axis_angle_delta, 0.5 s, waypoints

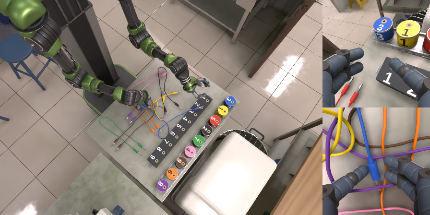R 456 -54 19, 5 -1 -100, -13 -99 0, 22, tips 0 -20 145, 12 19 146, -12 18 146. L 702 218 154, 63 52 -57, 40 -85 -34, 36, tips 0 27 146, 12 -26 147, -12 -26 147. Base. Camera 855 -362 1369, -21 26 -94, 76 65 1

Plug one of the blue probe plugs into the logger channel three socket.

right position: -0.3 0.2 -0.3; rotation: -0.69 0.22 0.69 5.0; gripper: 1.3; thumb: 0.0 0.4 0.0; index: 0.0 -0.4 0.0; middle: 0.0 -0.5 0.0
left position: 0.0 0.0 0.0; gripper: 3.6; thumb: 0.0 0.0 0.0; index: 0.0 0.0 0.0; middle: 0.0 0.0 0.0
base: 0.0 0.0 0.0
